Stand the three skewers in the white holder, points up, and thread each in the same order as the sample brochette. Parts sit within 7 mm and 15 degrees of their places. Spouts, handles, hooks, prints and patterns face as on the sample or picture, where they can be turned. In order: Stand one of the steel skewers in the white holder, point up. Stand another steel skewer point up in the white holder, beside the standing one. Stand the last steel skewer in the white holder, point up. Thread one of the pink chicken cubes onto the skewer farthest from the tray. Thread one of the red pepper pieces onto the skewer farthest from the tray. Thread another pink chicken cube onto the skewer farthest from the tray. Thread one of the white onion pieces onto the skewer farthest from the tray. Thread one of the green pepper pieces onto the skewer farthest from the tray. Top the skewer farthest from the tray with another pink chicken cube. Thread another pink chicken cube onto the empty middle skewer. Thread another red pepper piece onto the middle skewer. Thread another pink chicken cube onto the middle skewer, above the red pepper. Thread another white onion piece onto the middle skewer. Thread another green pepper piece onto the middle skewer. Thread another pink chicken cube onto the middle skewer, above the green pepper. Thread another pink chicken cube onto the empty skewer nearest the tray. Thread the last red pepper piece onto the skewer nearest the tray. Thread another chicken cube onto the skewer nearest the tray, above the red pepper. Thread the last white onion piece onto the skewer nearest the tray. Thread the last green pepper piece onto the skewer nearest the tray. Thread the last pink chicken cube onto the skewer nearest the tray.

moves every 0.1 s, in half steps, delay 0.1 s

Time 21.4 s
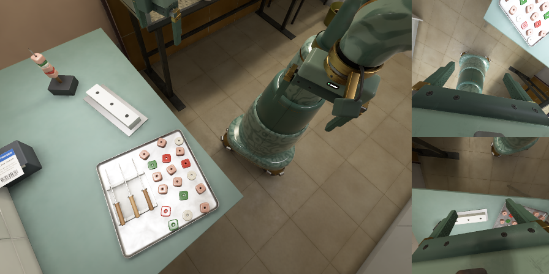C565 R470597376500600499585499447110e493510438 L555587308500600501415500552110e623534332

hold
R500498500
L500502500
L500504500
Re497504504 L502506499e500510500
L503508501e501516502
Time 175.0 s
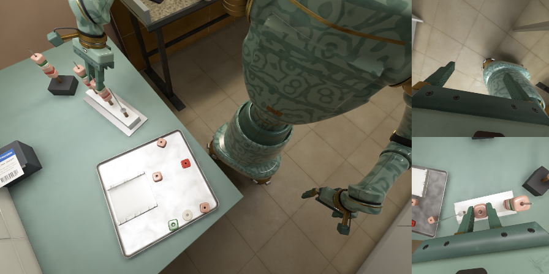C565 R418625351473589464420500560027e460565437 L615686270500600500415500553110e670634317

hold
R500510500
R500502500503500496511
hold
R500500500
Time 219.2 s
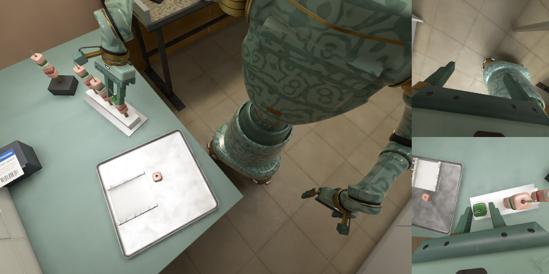C565 R434628340474590465420500560037e456570431 L615686270500600500415500553110e670634317

R505498504
R520492526e517504527
R539484545e529508546
R553480524500508500500
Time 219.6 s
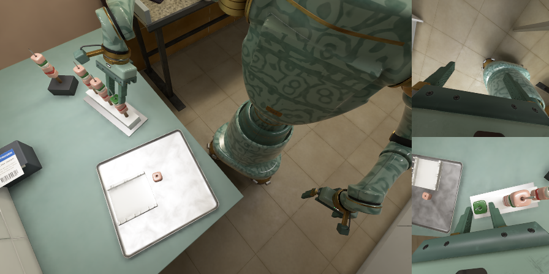C565 R435627342474590465420500560037e457570433 L615686270500600500415500553110e670634317

R559484487500516500500
R550502445502520499500
R539516414502524499500
R533526404500526500500
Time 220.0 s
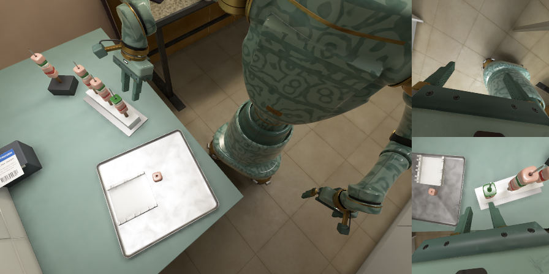C565 R447625340470590468426500568037e455570430 L615686270500600500415500552110e670634317

R532532406497526499500
R532538409497524499500
R531544412500524500500
R531548412500526500500e498516366
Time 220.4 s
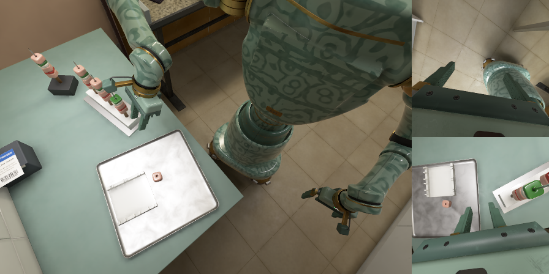C565 R454632319465590474441501581037e445573400 L615686270500600500415500553110e670634317

R532548414500524500500
R531548412498524501500
R530548415498524501500
R526542425500522500500
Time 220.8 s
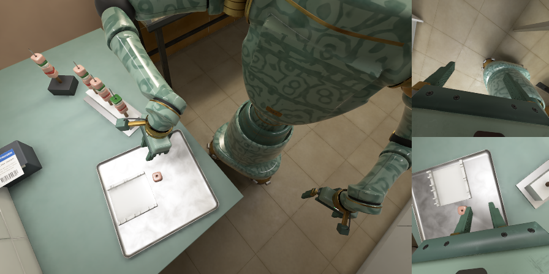C565 R462644297460590483460500591037e449579365 L615686270500600500415500553110e670634317

R521532441500516500500
R511518469497510499500
hold
R498500501
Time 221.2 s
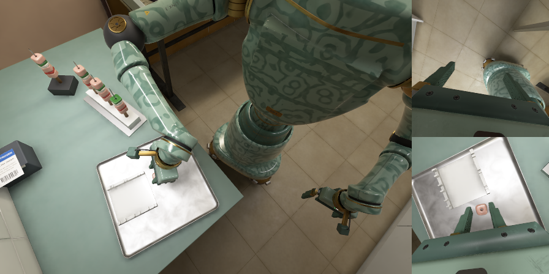C565 R466650286459590487469500595037e453582355 L615686270500600500415500553110e670634317

hold
R500502500
R501520502500498500500
R501538502
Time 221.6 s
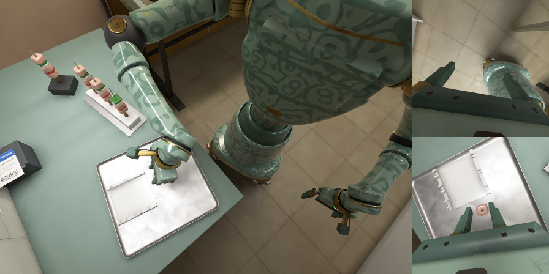C565 R466651286459590486470501595037e453582355 L615686270500600500415500552110e670634317

R501540502
R498530501
R499518503
R501510502
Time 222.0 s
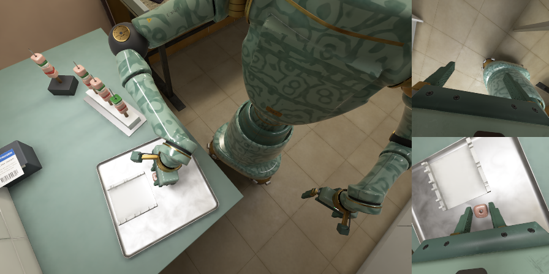C565 R466659286459590486469500595037e455587355 L615686270500600500415500553110e670634317

hold
R500500500
R500498500500500500494
hold
